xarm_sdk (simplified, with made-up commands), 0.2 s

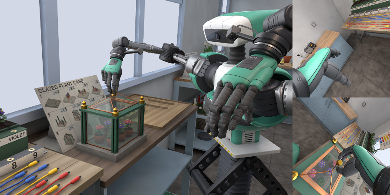R 476 -215 265, 0 0 -100, 42 91 0, 26, tips 15 26 124, 24 67 126, 6 67 125, -10 42 57, -22 41 52. L 299 485 372, 0 1 -100, -91 -42 0, 96, tips 15 12 123, 21 -106 124, 4 -106 125, -13 -107 122, -28 -104 102. Base. Camera 562 937 550, -19 -95 -26, -98 18 5
right.set_servo_cartesian([476.2, -215.4, 265.1, -179.8, 0.3, 155.3])
right.set_gripper_position(232)
right.move_thumb(14.6, 26.2, 124.4)
right.move_index(23.9, 67.3, 125.7)
right.move_middle(5.9, 67.5, 125.5)
right.move_ring(-10.0, 42.0, 57.1)
right.move_little(-22.1, 41.1, 51.6)
left.set_servo_cartesian([299.3, 484.7, 372.1, 180.0, 0.4, -65.3])
left.set_gripper_position(850)
left.move_thumb(15.1, 12.0, 123.1)
left.move_index(21.1, -105.7, 124.2)
left.move_middle(4.0, -106.2, 125.3)
left.move_ring(-12.5, -106.9, 121.5)
left.move_little(-28.1, -104.4, 102.2)
base.move(0.0, 0.0, 0.0)

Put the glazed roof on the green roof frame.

right.set_servo_cartesian([475.6, -215.0, 268.0, -179.9, 0.3, 155.2])
right.set_gripper_position(318)
right.move_thumb(14.6, 21.2, 124.4)
right.move_index(23.9, 71.9, 125.7)
right.move_middle(5.9, 72.1, 125.5)
right.move_ring(-10.0, 41.0, 61.7)
right.move_little(-21.1, 39.1, 56.3)
left.set_servo_cartesian([299.1, 484.8, 372.2, 180.0, 0.4, -65.3])
base.move(0.2, 0.0, 0.0)
